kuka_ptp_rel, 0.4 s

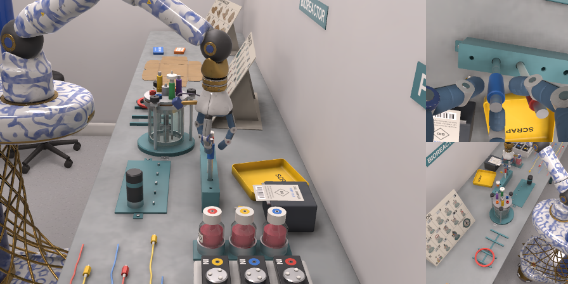R joints 18 52 -2 67 2 61 -97, 615 -189 160, -1 0 -100, 22 97 0, 30, tips 0 -23 146, 20 11 146, -20 12 146. Torso joints 578. Base. Camera 702 -1297 668, -7 91 -41, 100 9 3

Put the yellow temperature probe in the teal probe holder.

PTP_REL {A1 -0.76, A2 -4.05, A3 -0.29, A4 -0.66, A5 -0.37, A6 5.02, A7 1.73}
